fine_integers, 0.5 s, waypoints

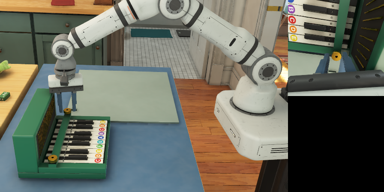R 738 -13 961, 0 1 -100, 99 13 0, 34. Camera 647 1046 1571, -15 -87 -47, -99 14 5
73783,-1267,96067,-20698,-23505,-91,3394

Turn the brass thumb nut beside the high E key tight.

73783,-1287,96115,-9504,-29897,-125,3393
